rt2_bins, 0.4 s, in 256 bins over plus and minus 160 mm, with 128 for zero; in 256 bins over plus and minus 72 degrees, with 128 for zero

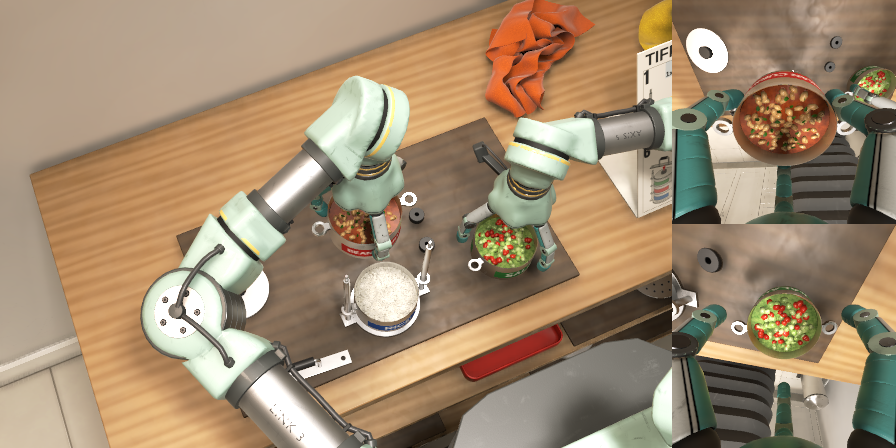R 446 -109 96, -1 0 -100, -26 -97 0, 129, tips 0 -73 147, 63 36 147, -63 36 146. L 490 117 249, 1 1 -100, 45 -90 0, 94, tips 0 56 147, 47 -27 147, -48 -28 147. Base. Camera 61 313 1205, 41 -15 -90, -39 -92 -3

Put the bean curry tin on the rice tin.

0 128 128 128 128 128 128 22 128 128 128 128 128 128 128 128 128 103 120 120 128 128 132 113 128 128 128 128 128 128 128 128 128 128 128 128
